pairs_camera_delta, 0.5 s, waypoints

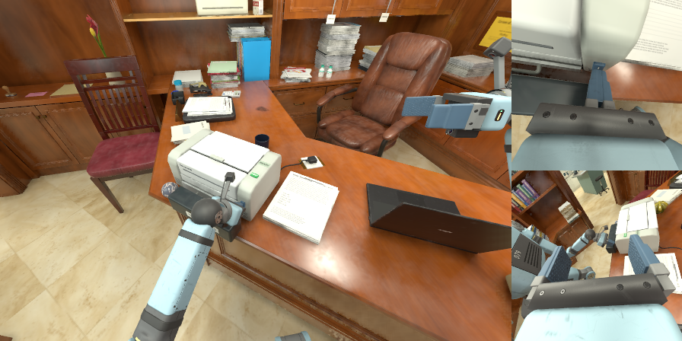R 320 -114 388, -97 -5 23, 23 -43 87, 94. L -60 126 670, 36 10 93, 86 35 -37, 0. Camera 663, 0 -73 -68

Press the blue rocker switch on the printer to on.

R: position x=-1 y=+0 z=-1 rotation rx=+0.1 ry=+0.0 rz=+0.0 | L: position x=-26 y=-20 z=-85 rotation rx=+0.2 ry=+0.0 rz=-0.1 grip=+72
